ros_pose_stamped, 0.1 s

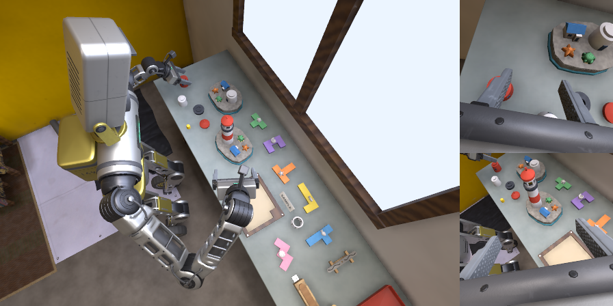R 392 -165 360, 10 73 -67, 99 -14 0, 110. L 269 442 125, 66 19 -73, 27 -96 0, 69. Base. Camera 325 -424 1175, 7 38 -92, 98 -18 0
right_pose: {position: {x: 0.3920, y: -0.1649, z: 0.3598}, orientation: {x: -0.689, y: -0.601, z: -0.304, w: 0.265}}
right_gripper: {position: 0.1100}
left_pose: {position: {x: 0.2688, y: 0.4418, z: 0.1251}, orientation: {x: -0.921, y: -0.129, z: -0.364, w: 0.051}}
left_gripper: {position: 0.0689}
base: {forward: 0.0000, left: 0.0000, turn_left: 0.000}

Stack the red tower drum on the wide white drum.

right_pose: {position: {x: 0.3919, y: -0.1652, z: 0.3599}, orientation: {x: -0.689, y: -0.601, z: -0.305, w: 0.265}}
left_pose: {position: {x: 0.2689, y: 0.4416, z: 0.1252}, orientation: {x: -0.921, y: -0.129, z: -0.363, w: 0.052}}
base: {forward: 0.0000, left: 0.0000, turn_left: 0.087}
